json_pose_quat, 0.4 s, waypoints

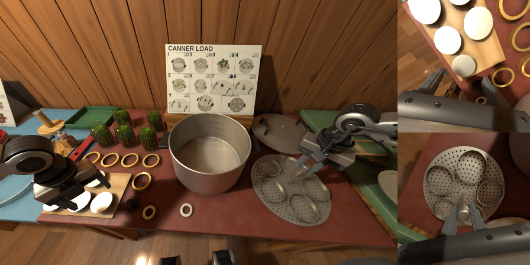R 317 -384 122, 0 0 -100, 74 67 0, 26. L 309 306 95, 0 0 -100, 62 -79 0, 82. Base. Head -6 45. Camera 121 -8 519, 71 -7 -70, -10 -100 0
{"right": {"position": [0.317, -0.384, 0.122], "rotation": [0.001, -0.406, -0.914, 0.000], "gripper": 0.026}, "left": {"position": [0.309, 0.306, 0.095], "rotation": [0.002, -0.945, -0.327, 0.001], "gripper": 0.082}, "base": [0.000, 0.000, 0.000], "head": [-0.100, 0.779]}

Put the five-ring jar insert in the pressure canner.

{"right": {"position": [0.317, -0.384, 0.137], "gripper": 0.001}}
